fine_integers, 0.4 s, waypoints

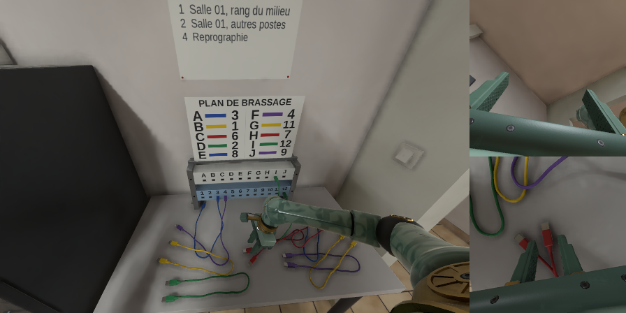R 394 -238 858, 9 32 -94, 96 -27 0, 31. L 219 349 1301, 0 -14 99, -90 -44 -6, 110. Base. Head -25 32. Camera 125 -38 1467, 77 -36 -53, -42 -91 0
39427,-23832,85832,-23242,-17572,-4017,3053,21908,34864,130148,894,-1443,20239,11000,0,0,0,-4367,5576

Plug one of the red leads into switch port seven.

39610,-23313,83723,-23133,-16934,-4766,2200,21900,34852,130150,894,-1442,20239,11000,16,-5,3,-4360,5579
